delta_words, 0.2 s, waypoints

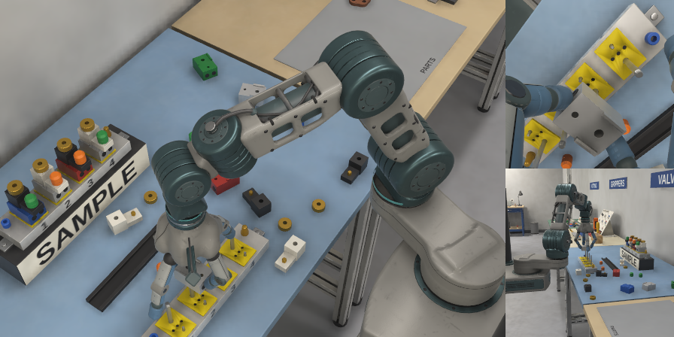R -104 1024 628, 0 100 0, -80 0 60, 50, tips 0 -34 157, 97 0 156, 0 35 157, -97 0 156. Base. Camera 1149, 0 77 64, 100 0 0

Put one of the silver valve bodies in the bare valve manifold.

R down 6 tipaway 0 close 14t500512496i500500500m500479492r499500500 B500500500
